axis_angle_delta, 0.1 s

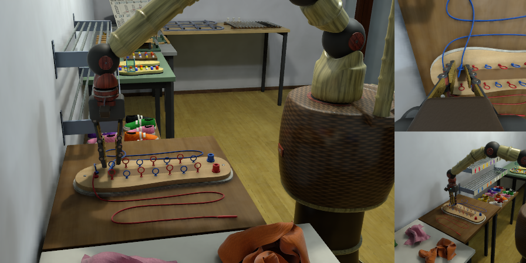R 744 205 55, 0 -1 -100, -99 -12 0, 25. Camera 576 1277 556, -6 -93 -37, -100 7 1

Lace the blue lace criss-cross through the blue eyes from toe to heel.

position: -0.3 2.3 -0.1
